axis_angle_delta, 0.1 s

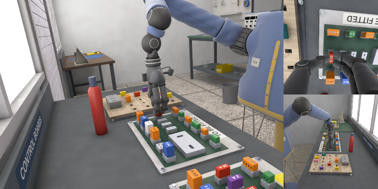R 690 23 997, 1 5 -100, -6 100 5, 8, tips 0 -14 176, 15 17 177, -15 16 177. Base. Camera 932 838 1330, -21 -93 -30, -96 25 -11

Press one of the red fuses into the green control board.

position: 0.0 0.0 -1.2; rotation: -0.46 0.87 -0.17 0.1; gripper: 0.0; thumb: 0.0 2.4 -1.2; index: 0.0 -2.1 -0.9; middle: 0.0 -2.2 -1.0
